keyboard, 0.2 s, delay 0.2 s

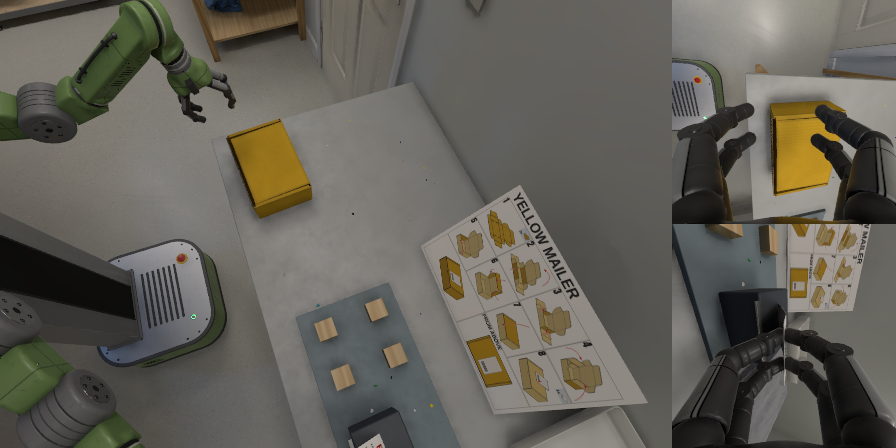R 34 749 -198, 86 37 34, 34 -93 14, 0, tips 19 -4 145, 18 6 145, -18 5 146, -18 -4 146. L -295 720 613, 19 98 9, 90 -21 39, 64, tips 18 40 146, 18 -40 146, -18 -40 147, -18 40 146. Base. Camera 885, 2 93 37, 100 -3 0

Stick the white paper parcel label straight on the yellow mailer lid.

R> a5 r10 s2 L> x1
